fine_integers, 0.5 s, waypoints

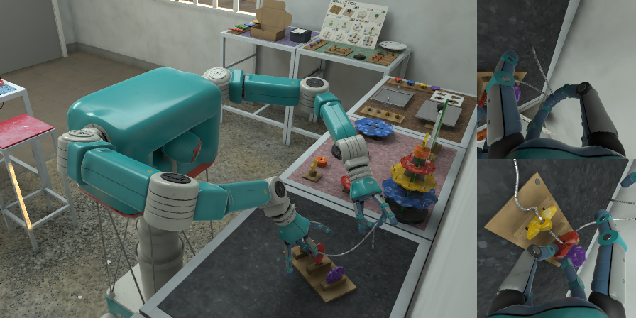R 558 -3 59, 55 22 -81, 80 -43 42, 0, tips 0 -6 122, 75 0 122, 0 8 123, -83 0 119. L 682 106 132, 60 -47 -65, 62 78 2, 0, tips 0 4 112, 75 0 121, 0 -4 113, -75 0 122. Base. Camera 796 -757 817, -45 72 -53, 84 55 3
55796,-305,5858,23859,15979,9117,17,0,-561,12243,7508,0,12167,0,796,12274,-8292,0,11889,68185,10614,13232,7653,21631,-3331,0,0,381,11207,7549,0,12149,0,-436,11290,-7510,0,12184,0,0,0

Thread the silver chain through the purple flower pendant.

56061,-439,5799,25411,16336,8482,0,0,931,11248,7516,0,12160,0,-1441,10723,-8490,0,11721,67864,10273,13232,7655,21634,-3343,0,0,-360,10612,7557,0,12142,0,693,10469,-7519,0,12177,-8,1,0
